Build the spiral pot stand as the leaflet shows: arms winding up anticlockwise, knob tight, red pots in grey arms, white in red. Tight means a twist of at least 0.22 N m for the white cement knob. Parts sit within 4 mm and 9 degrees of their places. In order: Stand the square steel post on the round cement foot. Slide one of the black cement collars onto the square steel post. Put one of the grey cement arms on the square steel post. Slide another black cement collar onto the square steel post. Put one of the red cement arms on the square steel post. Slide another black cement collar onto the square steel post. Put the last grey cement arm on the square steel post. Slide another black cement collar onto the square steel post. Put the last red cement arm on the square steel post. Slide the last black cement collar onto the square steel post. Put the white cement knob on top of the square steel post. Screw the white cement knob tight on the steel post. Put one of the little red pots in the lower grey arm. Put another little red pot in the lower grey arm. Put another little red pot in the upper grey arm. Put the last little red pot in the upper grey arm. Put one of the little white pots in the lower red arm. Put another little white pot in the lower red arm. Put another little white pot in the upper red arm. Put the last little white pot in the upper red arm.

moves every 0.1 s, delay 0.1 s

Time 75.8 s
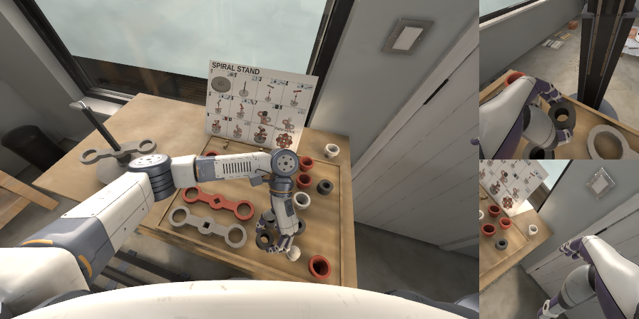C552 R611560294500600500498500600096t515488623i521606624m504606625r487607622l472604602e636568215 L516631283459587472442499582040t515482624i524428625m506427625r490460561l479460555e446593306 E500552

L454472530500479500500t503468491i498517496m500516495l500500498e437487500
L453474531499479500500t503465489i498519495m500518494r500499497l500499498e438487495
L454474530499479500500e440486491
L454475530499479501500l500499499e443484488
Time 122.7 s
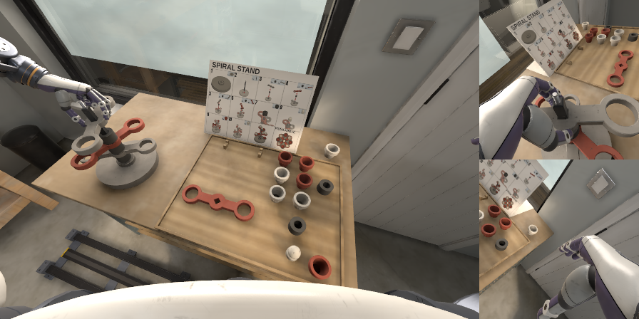C552 R611559294500600500498500600096t515488623i521606624m504606625r487607622l472604602e637567215 L387591355523591467417501444047t514483624i523421626m506422624r490457556l478458551e374549282 E500552

L500516500
L500507500
hold
hold
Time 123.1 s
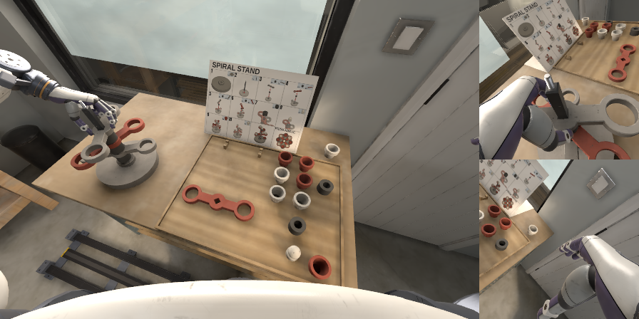C552 R611559294500600500498500600096t515488623i521606624m504606625r487607622l472604602e637567215 L387598355523591467417501444047t514483624i524421626m506422624r490457556l478458551e374552282 E500552

hold
L500501500500499500500
L500500500500498500500
hold
hold
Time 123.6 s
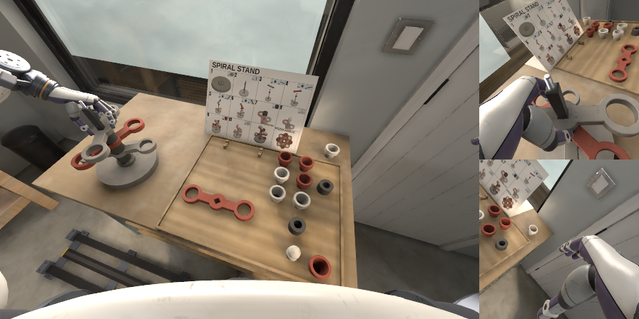C552 R611559294500600500498500600096t515488623i521606624m504606625r487607622l472604602e637567215 L387598355524592467418501443047t514483624i524421626m506422624r490457556l478458551e373552282 E500552

hold
L500501500t503482497i498514498m500505499
Lt499500500i500501500m500501500
Lt500502500i500498500m500498500
Lt500504500i500496500m500496500
Lt500512499i500490499m500489500r500501502l500501501
Lt501513500i500488500m500488501r500502504l500500503
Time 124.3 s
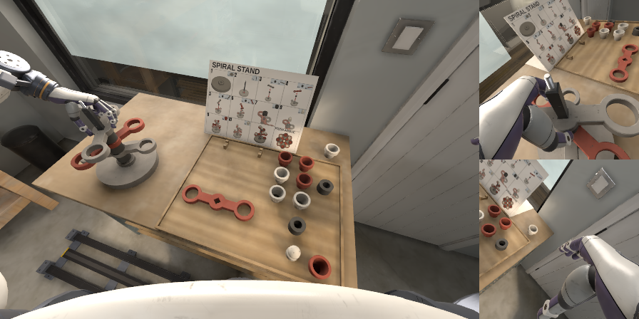C552 R611559294500600500498500600096t515488623i521606624m504606625r487607622l472604602e637567215 L387598355524592467418501443054t514487624i524418626m506419624r490457556l478458551e373552281 E500552

Lt501507500i500494500m500494501r500501503l500501503
Lt501501500i500501500m500500501r500501506l501502506
Lt500497500m500503500
Lt500498500r500501505l500500503
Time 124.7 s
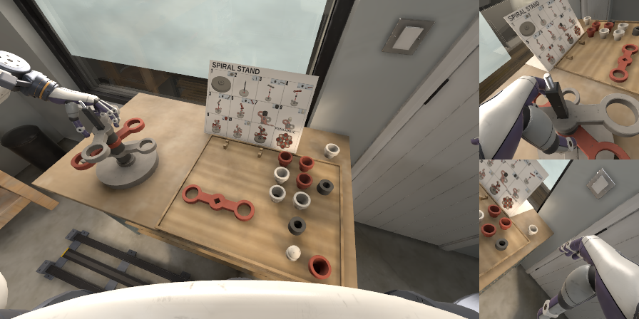C552 R611559294500600500498500600096t515488623i521606624m504606625r487607622l472604602e637567215 L387598355524592467418501443070t515496624i524411625m506411625r490459562l478460556e373552281 E500552

L500499500l500500502
Lr500500502
L500492500
L500480500
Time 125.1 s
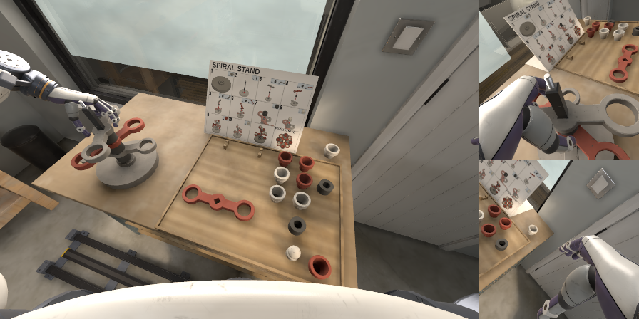C552 R611559294500600500498500600096t515488623i521606624m504606625r487607622l472604602e637567215 L387597355524591467418501443067t515495624i524412625m506412625r490460566l479460559e373551281 E500552

L500467500l500501501e500485499
L500461500e501483499
L501458499e501482500
L503458499500499500500e501484499
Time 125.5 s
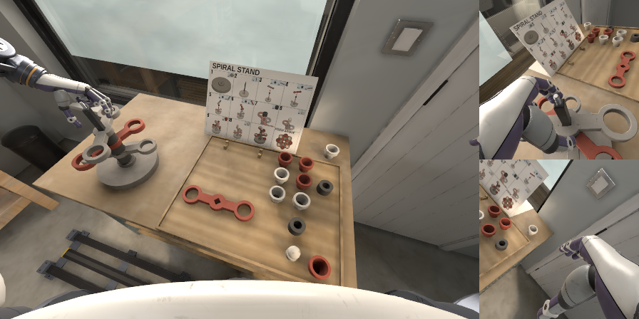C552 R611560294500600500498500600096t515488623i521606624m504606625r487607622l472604602e637568215 L387586355524592468418501443067t515495624i524412625m506412625r490459566l478461560e373548281 E500552

L511460497500497500500e496485493
L523466492499495500500e490489482
L536479487499493499500
L546498483500491499500
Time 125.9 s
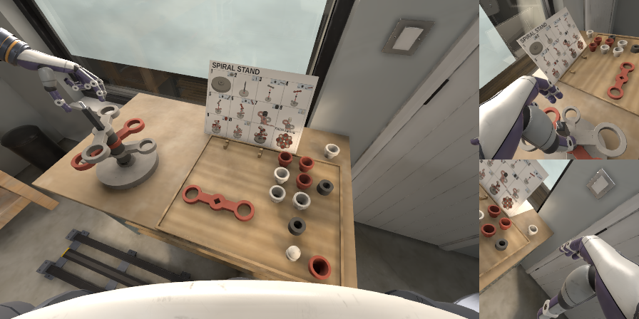C552 R611560294500600500498500600096t515488623i521606624m504606625r487607622l472604602e637568215 L393572353525592468421501439067t515495624i524412625m506412625r490459566l478461560e372542278 E500552

L552513481500489498500
L554521481499488498500
L555524480499488498500
L555524480499488498500e491504478
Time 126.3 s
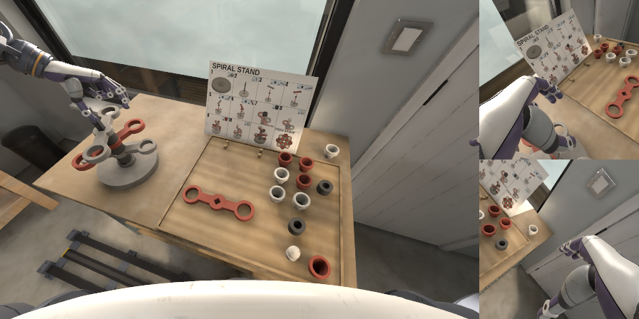C552 R611560294500600500498500600096t515488623i521606624m504606625r487607622l472604602e637568215 L415578346531591472431501428067t515495624i524412625m506412625r490459566l478461560e365546265 E500552

L555524480500488498500
L556524481500488498500
L555524481499489499500
L555524481499489499500
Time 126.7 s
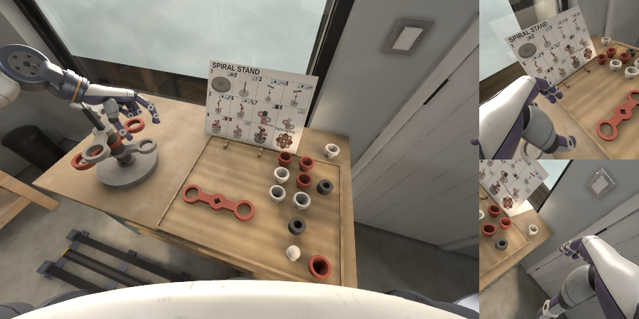C552 R611560294500600500498500600096t515488623i521606624m504606625r487607622l472604602e637568215 L436586339536590476443501418067t515495624i524412625m506412625r490459566l478461560e363546261 E500552

L554524481499488499500
L554524480500488498500e505497511
L555523480500488498500e507496518
L555522480500489498500
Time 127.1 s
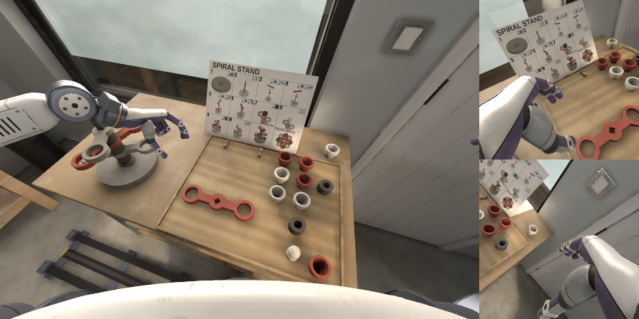C552 R611559294500600500498500600096t515488623i521606624m504606625r487607622l472604602e637567215 L455594333540589481454501411067t515495624i524412625m506412625r490459566l478461560e364546263 E500552

L555523480499488499500
L555524481499488499500
L555523482499488499500
L555523482500488498500
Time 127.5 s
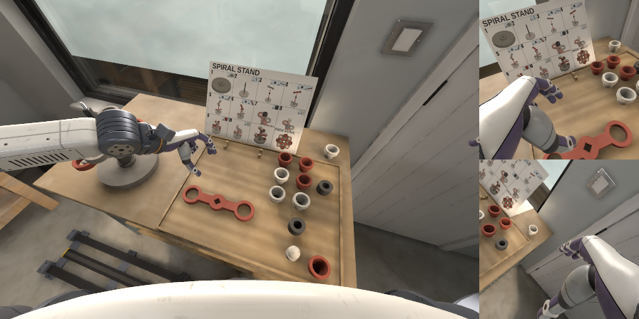C552 R611561294500600500498500600096t515488623i521606624m504606625r487607622l472604602e637568215 L478604325544589486469501405067t515495624i524412625m506412625r490459566l478461560e372550279 E500552

L555523481500488498500e541530548
L555522481500488498500e549533548
L556522481500488499500e558537547
L556522481500488499500e564539542
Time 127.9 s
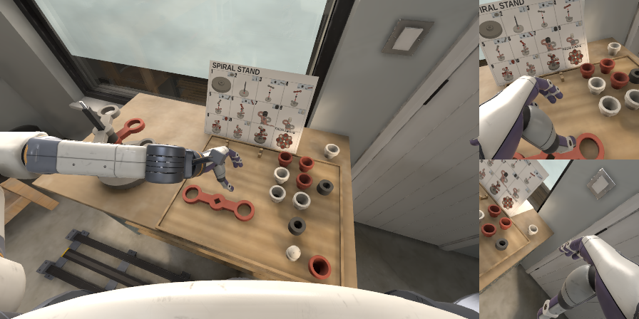C552 R611560294500600500498500600096t515488623i521606624m504606625r487607622l472604602e637567215 L497611319547588492482501402067t515495624i524412625m506412625r490459566l478461560e384558293 E500552

L555523480500488498500e569541534
L554523480499488498500e572539526
L553522478499489499500
L552519476500491500500
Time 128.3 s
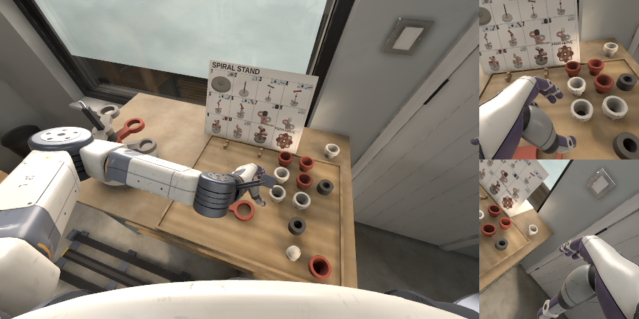C552 R611560294500600500498500600096t515488623i521606624m504606625r487607622l472604602e637567215 L520621311550587499499500400067t515495624i524412625m506412625r490459566l478461560e416576309 E500552

L547516471500494500500e567530504
L542511467e560523499
L535507466e551518496
L529505468500499500500e544515494
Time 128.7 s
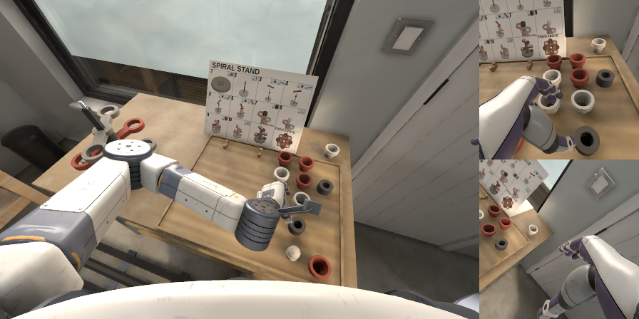C552 R611560294500600500498500600096t515488623i521606624m504606625r487607622l472604602e637568215 L535625301550587502504499400067t515495624i524412625m506412625r490459566l478461560e434585310 E500552

L519503478
L510502488
hold
hold
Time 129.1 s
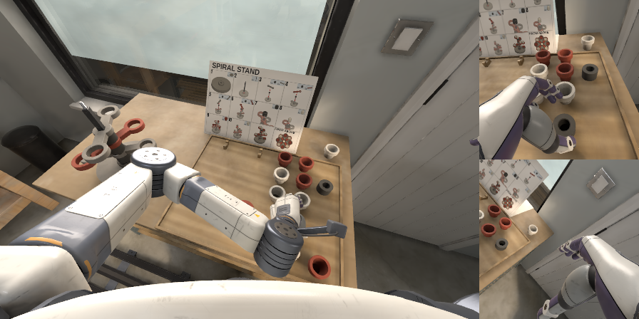C552 R611560294500600500498500600096t515488623i521606624m504606625r487607622l472604602e636568215 L542627294550587502505500400067t515495624i524412625m506412625r490459566l478461560e447589308 E500552

hold
L500509500t500498500
L500519500t501494500i500503500m500503500r500500499l501500499
L499527500t500499500i500501500m500501500r500500501l501500500
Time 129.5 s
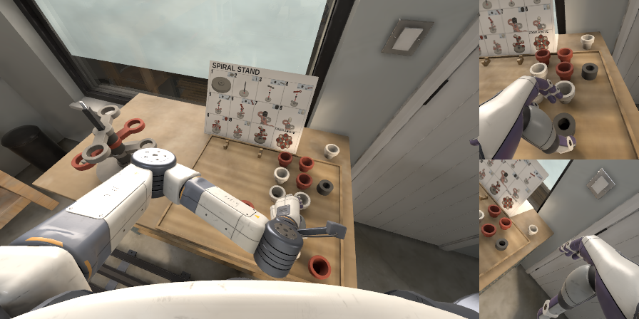C552 R611560294500600500498500600096t515488623i521606624m504606625r487607622l472604602e637568215 L542628294550587502505499400067t515494624i524412625m506412625r490459566l478461560e447590308 E500552

L499527501i500501500m500501500e495509496
L500523500t500502500r500500501e497507497
L500518500e498505498
L500510500
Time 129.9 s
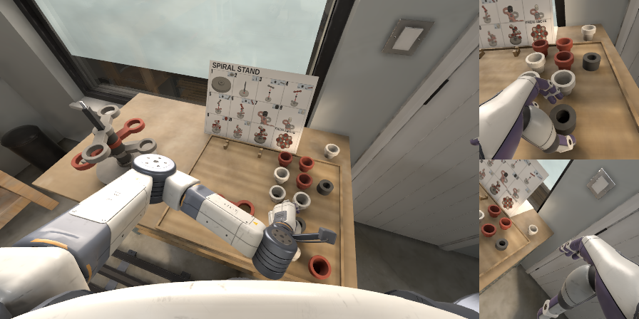C552 R611560294500600500498500600096t515488623i521606624m504606625r487607622l472604602e637568215 L542637294550587502505500400064t515493624i524414625m506414625r490460566l479461560e446593306 E500552

hold
L500500500
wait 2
L500500500t500494500i500505500m500505500
hold
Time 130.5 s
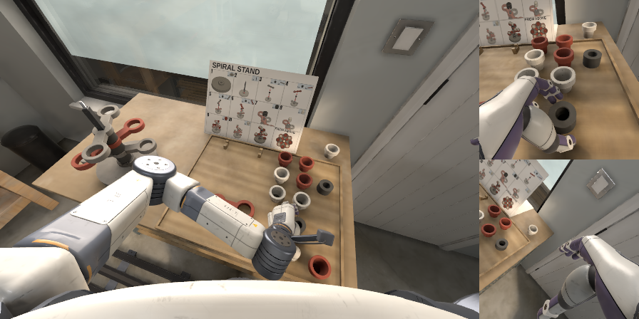C552 R611560294500600500498500600096t515488623i521606624m504606625r487607622l472604602e637568215 L542639294550587502505499400064t515493624i524414625m506414625r490460566l479461560e445594305 E500552

Li500505500m500505500
Lt500495500i500505500m500505500
Lt500496500i500505500m500505500
Lt500496500i500505500m500505500
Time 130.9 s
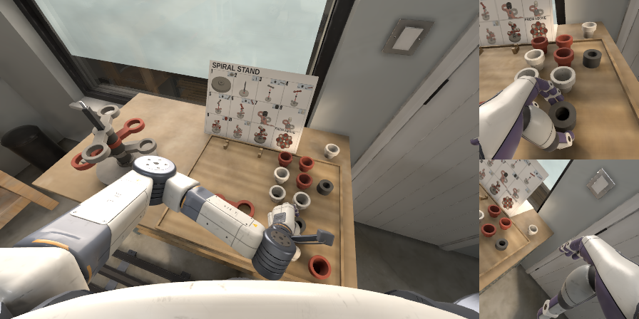C552 R611560294500600500498500600096t515488623i521606624m504606625r487607622l472604602e637568215 L542639294550587502505499400049t515485624i524421625m506421625r490460566l479461560e445594305 E500552

Lt500496500i500505500m500505500
Lt500496500i500505500m500505500
Lt500501500i500501500m500502500
Lt501488498i499506499m500505498r500500498l500499499
Lt502474494i499512497m500511496r500500497l500500498
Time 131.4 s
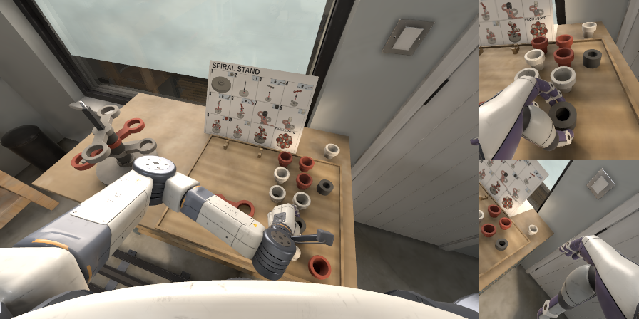C552 R611560294500600500498500600096t515488623i521606624m504606625r487607622l472604602e637568215 L542639294550587502505499400044t515484624i524425626m506425625r490460566l479461560e445594305 E500552

Lt503463489i498517496m500516495l501500497
L500492500r500500497l501500497
L500478500t503464489i498518496m499517495r500500497
L499464501l500500497e502486508
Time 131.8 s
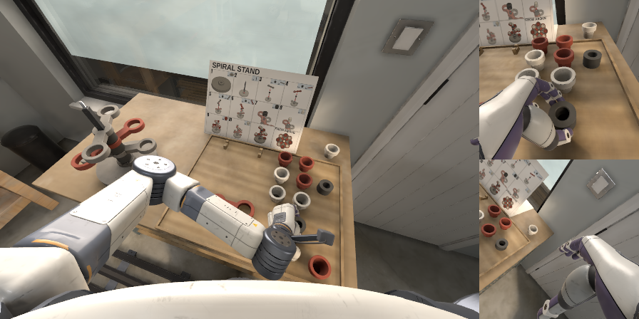C552 R611560294500600500498500600096t515488623i521606624m504606625r487607622l472604602e637568215 L542636294550587502505499400040t515481624i524426625m506426625r491460562l480461556e446593306 E500552

L497457502500501500500r500500497e502480511
L491454506l500500498e494476513
L482455512500502500500r499500497l500499498e480476512
L471458519500503500500e463473511
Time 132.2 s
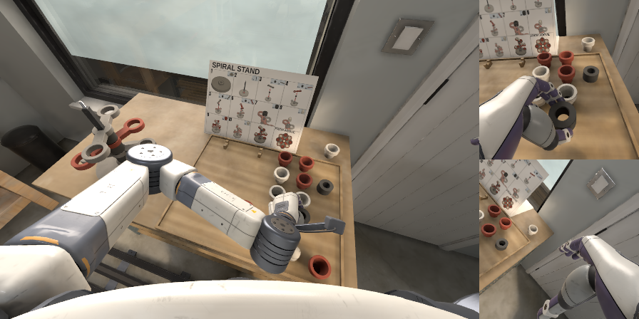C552 R611560294500600500498500600096t515488623i521606624m504606625r487607622l472604602e637568215 L539622295550587502504499400040t515481624i524426625m505426625r491460560l479461554e445588309 E500552

L462464525500504500500e448471508
L457467528500505500500r500499498l500499499e439470503
L455468530500505500500e433469497
L456468530500505500500e433468491
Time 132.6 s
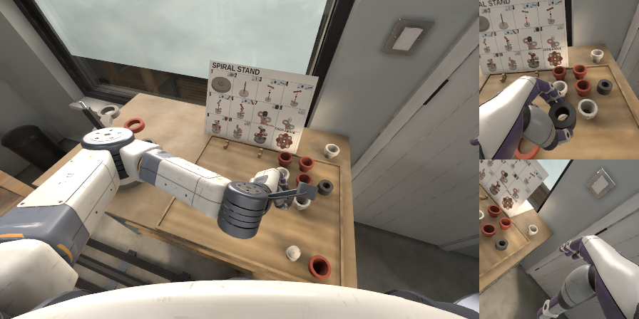C552 R611560294500600500498500600096t515488623i521606624m504606625r487607622l472604602e637568215 L525608304550587499499500400040t515481624i524426625m505427625r490459557l478459552e428577312 E500552

L456468530500505500500r500499499l500499499e433468484
L456468530500505500500e435469478
L455469529500505500500e439471472
L455469529500505500500r500498499
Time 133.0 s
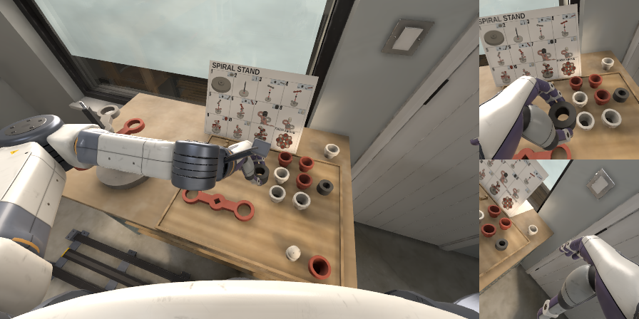C552 R611560294500600500498500600096t515488623i521606624m504606625r487607622l472604602e637568215 L508596315550587496492500400040t515481624i524426625m505427625r490458556l478458551e403565306 E500552

L455469530499505500500
L455469530499505500500
L454470529500505500500
L452472528500505500500
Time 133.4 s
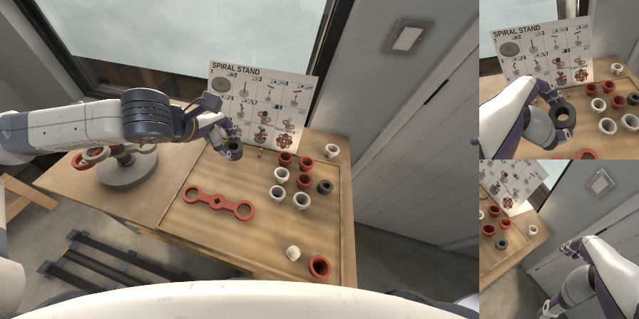C552 R611560294500600500498500600096t515488623i521606624m504606625r487607622l472604602e637568215 L491584326549587492485499401040t515481624i524426625m505427625r490457556l478458551e384556293 E500552

L450475527500505500500
L448478525500506500500
L447480524500506500500e477492468
L445482523500506500500
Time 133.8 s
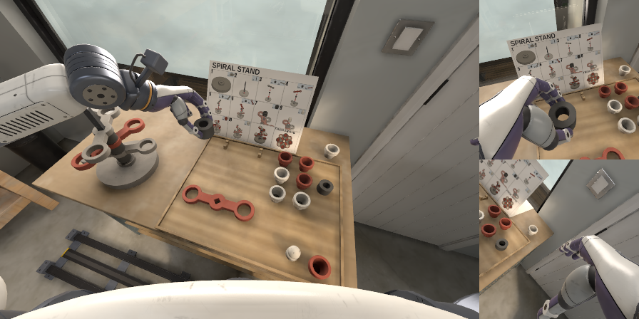C552 R611560294500600500498500600096t515488623i521606624m504606625r487607622l472604602e637568215 L469574337548587488477499403040t515481624i524426625m505427625r490457556l478458551e370551276 E500552

L444485521500506500500
L443489520500506500500
L442491519500506500500
L441493518500506500500
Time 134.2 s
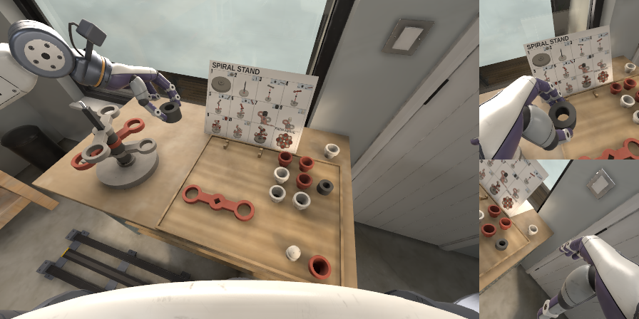C552 R611560294500600500498500600096t515488623i521606624m504606625r487607622l472604602e637568215 L450569343548587485471499404040t515481624i524426625m505427625r490457556l478458551e366550269 E500552

L440493517500506500500
L441494516500506500500
L441494516500506501500e498497498
L441494516500506501500
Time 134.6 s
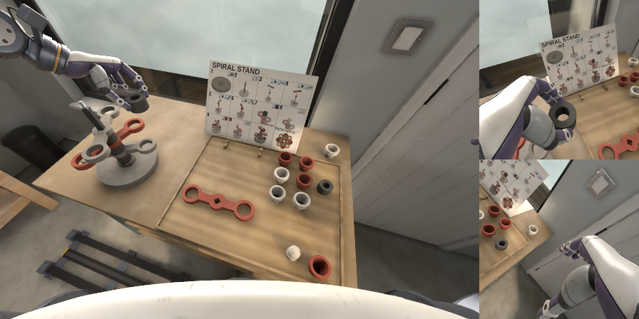C552 R611560294500600500498500600096t515488623i521606624m504606625r487607622l472604602e637568215 L428567349547586481464499407040t515481624i524426625m505427625r490457556l478458551e364551264 E500552

L441493517501506501500
L445495516500506500500
L452495514500505500500
L466496510500504500500
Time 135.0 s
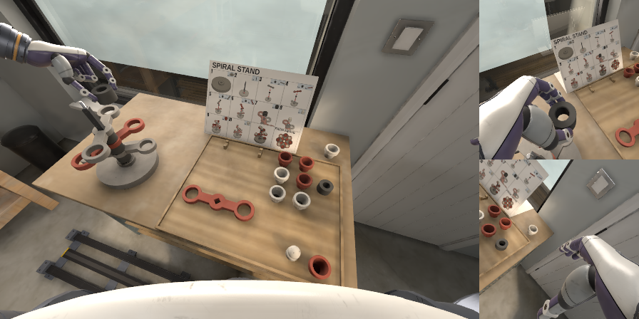C552 R611560294500600500498500600096t515488623i521606624m504606625r487607622l472604602e637568215 L406565355545586478457499410040t515481624i524426625m505427625r490457556l478458551e365551267 E500552

L480497505
L493499502
hold
hold
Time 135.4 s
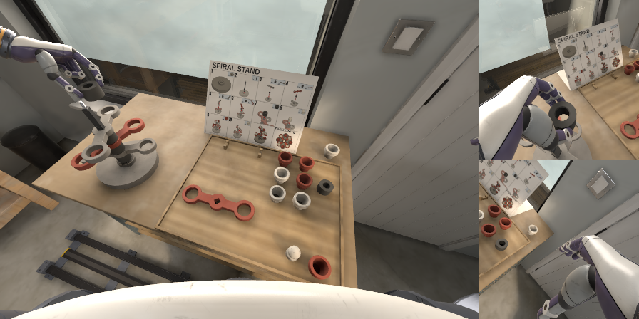C552 R611560294500600500498500600096t515488623i521606624m504606625r487607622l472604602e637568215 L398564357545586477454500411040t515481624i524426625m505427625r490457556l478458551e367550271 E500552

hold
L488501498500500501500
L477501495
L470504493500500501500
L474509494
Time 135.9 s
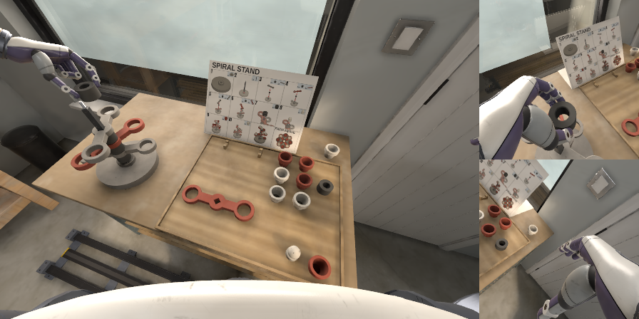C552 R611560294500600500498500600096t515488623i521606624m504606625r487607622l472604602e637568215 L394564356544587477454499411040t515481624i524426625m505427625r490457556l478458551e367550270 E500552

L483515496500500501500
L493518499e497503494
L500517500e498503496
L501515500e498502496
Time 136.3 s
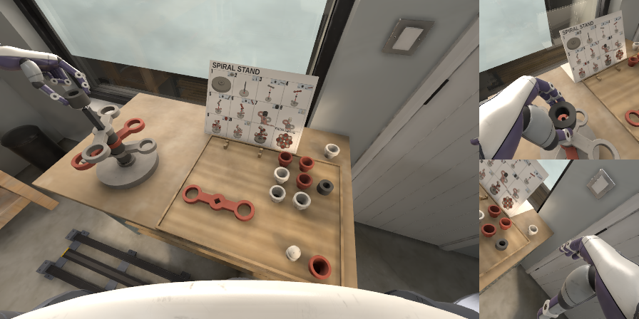C552 R611560294500600500498500600096t515488623i521606624m504606625r487607622l472604602e637568215 L387569354543587477454499411040t515481624i524426625m505427625r490457556l478458551e366551268 E500552

L500515500
L499519500
L500528500
L500535500
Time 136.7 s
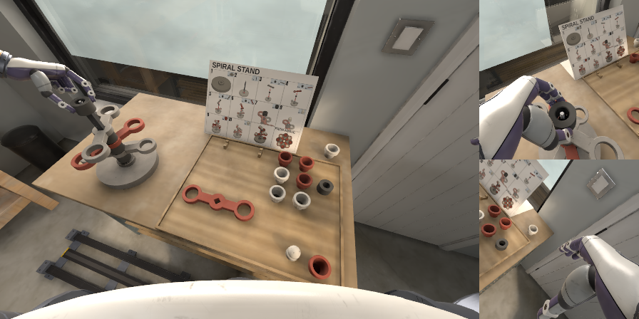C552 R611560294500600500498500600096t515488623i521606624m504606625r487607622l472604602e637567215 L387575354543587477454499411040t515481624i524426625m505427625r490457556l478458551e365552267 E500552

L500534500
L500528500
L500520500
L500515500
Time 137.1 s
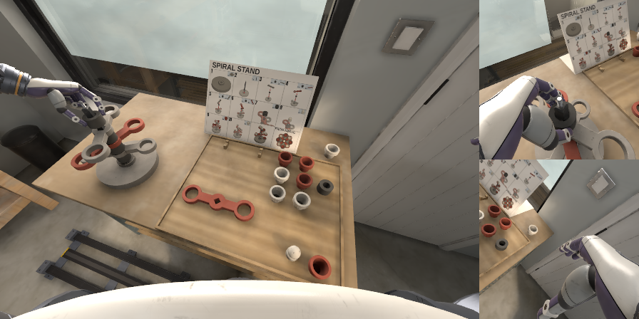C552 R611560294500600500498500600096t515488623i521606624m504606625r487607622l472604602e637567215 L388589354543587477454499411040t515481624i524426625m505427625r490457556l478458551e365557265 E500552

hold
L500503500
hold
hold
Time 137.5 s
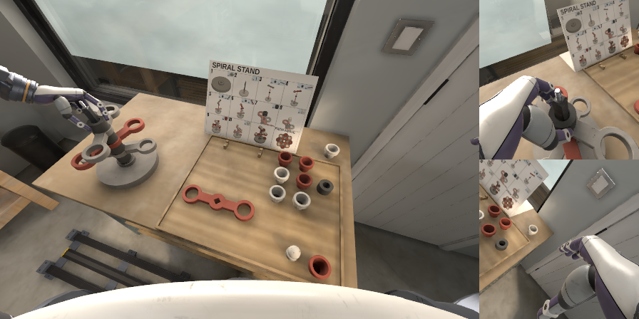C552 R611560294500600500498500600096t515488623i521606624m504606625r487607622l472604602e637567215 L387591354543587477454499411040t515482624i524426625m506426625r490457556l478458551e365557265 E500552

Lt501481496i499509498m500508498
Lt499500500i500501500m500501500
Lt500502500i500498500m500498500
Lt500504500i500496500m500496500
Lt500509500i500489500m500489500r500501502l500501501
Lt500516500i500484500m500483500r500504504l501503503
Lt500511500i500489500m500489500r500501505l500501504
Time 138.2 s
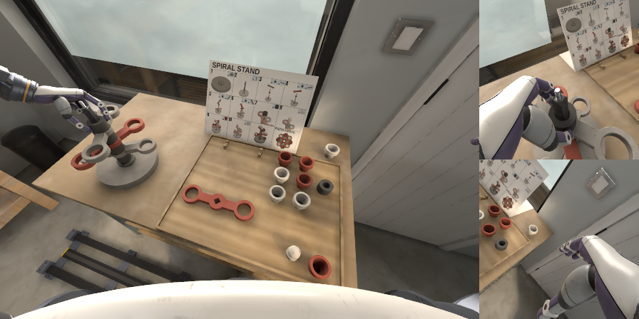C552 R611560294500600500498500600096t515488623i521606624m504606625r487607622l472604602e637568215 L387591354543587477454499411050t515486624i524421625m506422625r490457556l478458551e365557265 E500552

Lt500505500r500501503l500501503
Lt500499500m501500500r500500506l500499504
Li500501500l501501504
Lr500501505l501501504
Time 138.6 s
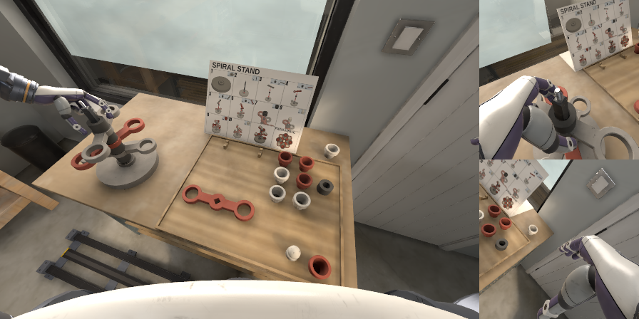C552 R611560294500600500498500600096t515488623i521606624m504606625r487607622l472604602e637568215 L387591354543587477454499411072t515497625i524410625m506410625r490459561l478460555e365557265 E500552

hold
L500499500
hold
L497493502
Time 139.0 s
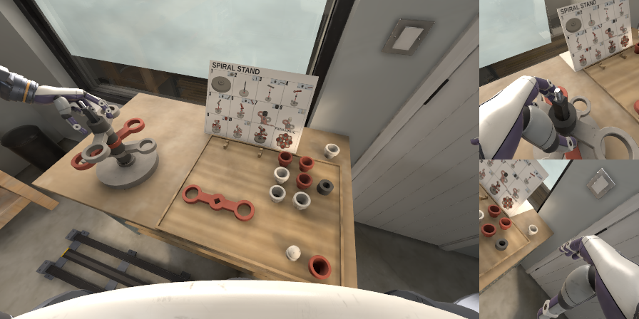C552 R611560294500600500498500600096t515488623i521606624m504606625r487607622l472604602e637567215 L387591354543587477454499411070t515496625i524411625m507410625r490460566l479461559e365557265 E500552

L492482504
L496471506
L510466506500501500500
L529467503501502501500e501488505
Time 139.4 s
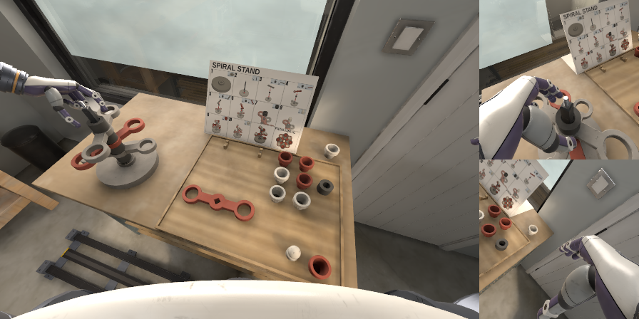C552 R611560294500600500498500600096t515488623i521606624m504606625r487607622l472604602e637567215 L386584356543587477454499411070t515496625i524411625m507410625r490460566l479461559e366556267 E500552

L544471500501503501500
L553475497501503501500
L557478496
L557482495500502501500
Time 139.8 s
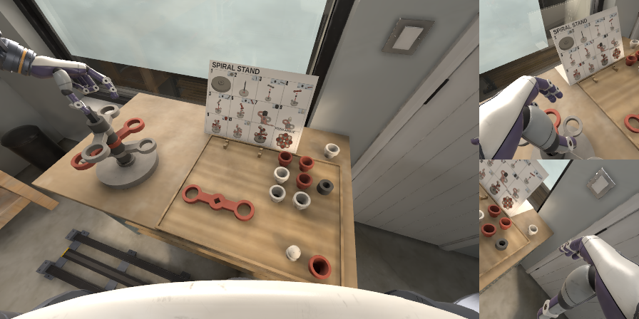C552 R611559294500600500498500600096t515488623i521606624m504606625r487607622l472604602e637567215 L405572356541588477451499413070t515496625i524411625m507410625r490460566l479461559e366552269 E500552

L559487493501503501500
L558496490501503501500e503498506
L558506487501503500500e502500504
L554517484500502500500e501501502
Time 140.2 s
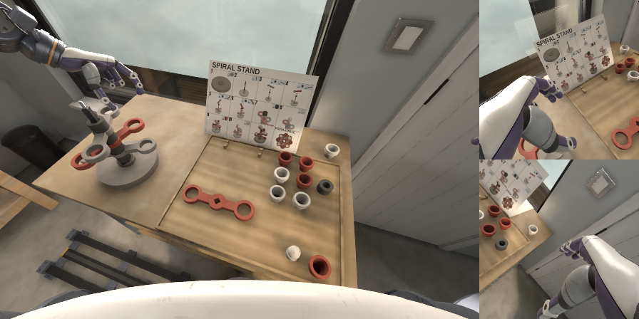C552 R611560294500600500498500600096t515488623i521606624m504606625r487607622l472604602e637568215 L424570353539589476449499414070t515496625i524411625m507410625r490460566l479461559e367552271 E500552

L550526481500502500500
L545533479500502501500
L542539478501502501500
L539541478501502500500
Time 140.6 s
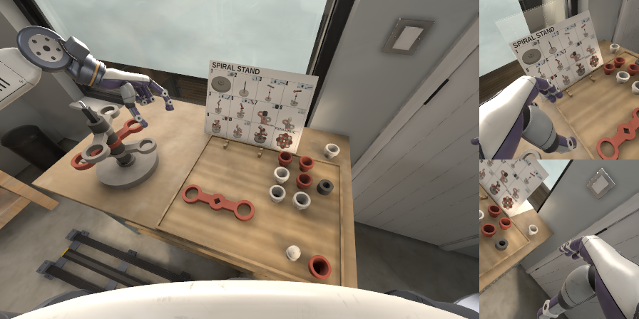C552 R611560294500600500498500600096t515488623i521606624m504606625r487607622l472604602e637567215 L443580346537590475446499416070t515496625i524411625m507410625r490460566l479461559e367553271 E500552

L538541478
L538542478500502500500
L538542478
L538542478501502501500
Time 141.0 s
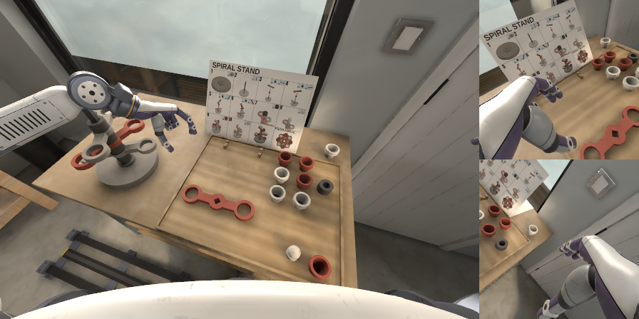C552 R611559294500600500498500600096t515488623i521606624m504606625r487607622l472604602e637567215 L458595338536590475444499417070t515496625i524411625m507410625r490460566l479461559e368558272 E500552

L538541477
L535540476e509515510
L530540474500501500500e508514508
L522539471
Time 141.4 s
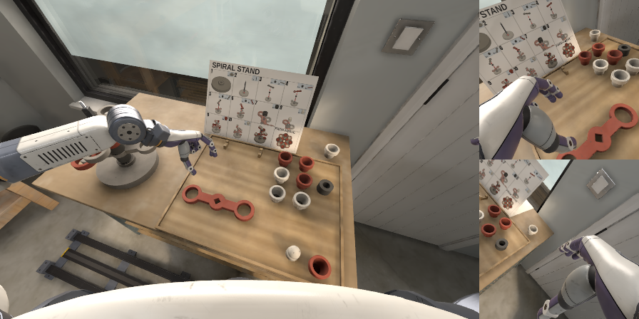C552 R611560294500600500498500600096t515488623i521606624m504606625r487607622l472604602e637568215 L473613329535590475443499418070t515496625i524411625m507410625r490460566l479461559e372565276 E500552

L516538468
L510534469
L506529472
L503520480
